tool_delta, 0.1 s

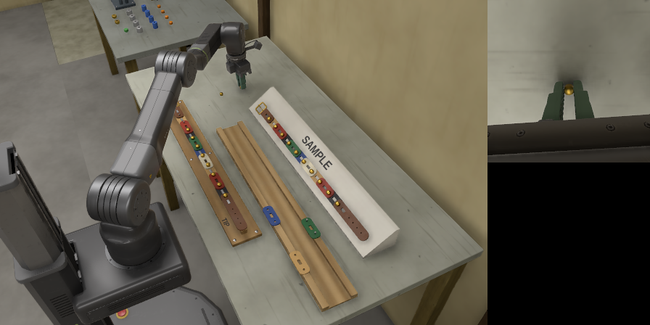R -58 997 1453, 7 100 4, 48 0 -87, 12. Base. Camera 1020, -4 70 71, 100 5 0

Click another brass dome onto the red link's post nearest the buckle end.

R478509487500500500488 B500500500
